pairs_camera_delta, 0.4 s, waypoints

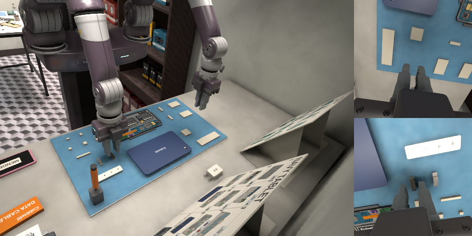R -213 102 697, -14 79 60, -76 30 -58, 21. L 91 -50 822, -14 78 60, -64 -54 55, 14. Base. Camera 578, 14 -79 -60

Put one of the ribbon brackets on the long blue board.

R: position x=-2 y=+13 z=+10 rotation rx=+0.2 ry=-0.4 rz=+0.0 | L: position x=+0 y=+0 z=+0
